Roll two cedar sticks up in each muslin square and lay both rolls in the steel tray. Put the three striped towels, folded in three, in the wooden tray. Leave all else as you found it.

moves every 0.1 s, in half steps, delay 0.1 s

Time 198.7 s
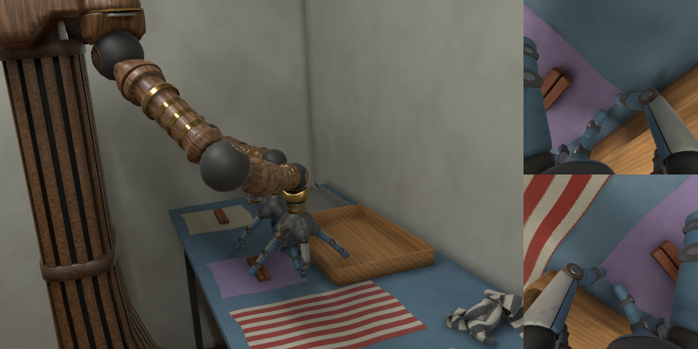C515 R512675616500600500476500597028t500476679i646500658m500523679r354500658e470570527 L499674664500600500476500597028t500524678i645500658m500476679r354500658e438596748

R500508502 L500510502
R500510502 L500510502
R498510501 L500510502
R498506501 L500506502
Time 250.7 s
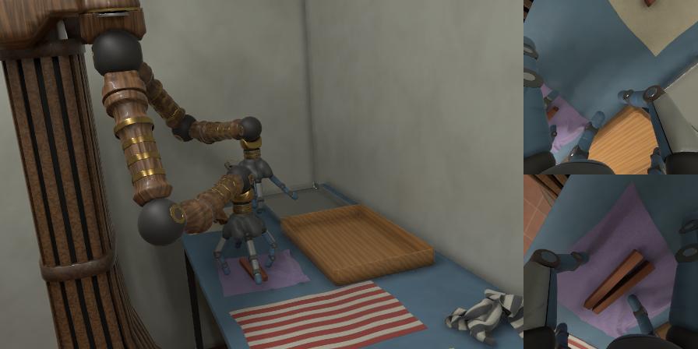C515 R472677633500600500597500524109t500436679i644500659m500564679r354500657e431602537 L481652702500600500476500597042t500531679i646500657m500470678r356500659e413590781

hold
Rt500502500i501500499m500498500
Rt500507500m500493500
R500500500t500512500m500488500
R502500500500498500500t500512500m500488500
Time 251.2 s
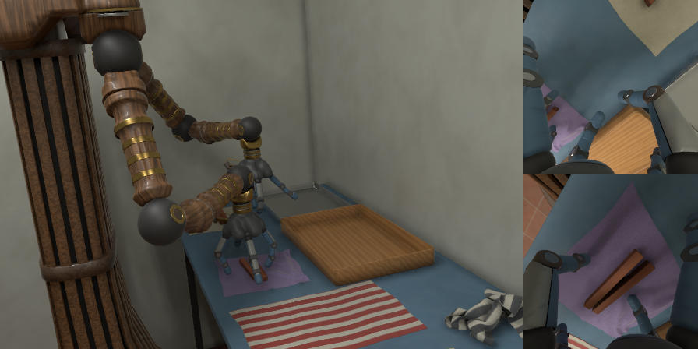C515 R472677633500600500597500524098t500442679i646500657m500560679r354500657e431602538 L481652702500600500476500597042t500531679i646500657m500470678r356500659e413590781

Rt500512500m500488500
R502498500t500512500m500488500
Rt500512500m500488500
R502500500500498500500t500513500m500488500
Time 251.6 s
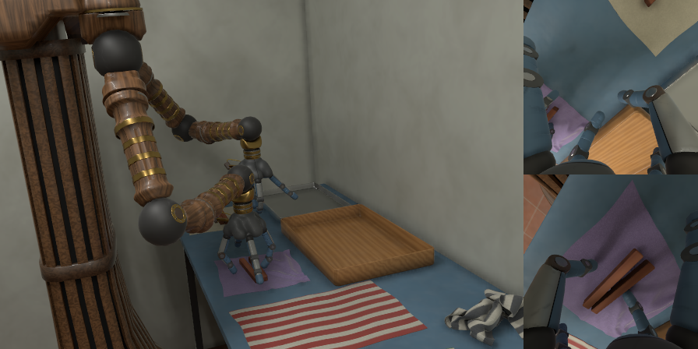C515 R473677633500600500597500525067t500458679i646500657m500545679r354500657e431602538 L481652702500600500476500597042t500531679i646500657m500470678r356500659e413590781

R502500500t500508500m500488500
R502498500500498500500t500506500m500494500
R502498500m500494500
R502500500500498498500t500503499i499500501m500496499r501500501
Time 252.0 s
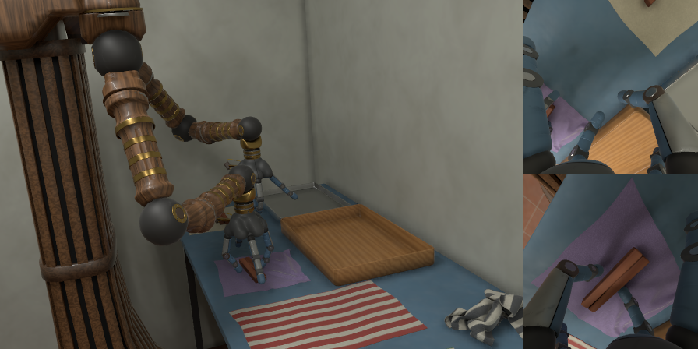C515 R474677633500600500596500526044t500469679i646500657m500533679r354500657e432602538 L481652702500600500476500597042t500531679i646500657m500470678r356500659e413590781

R500500500t500501500i500500501m500498500r500500501
R500498500500498500500m500498500
R502498500
R502500500
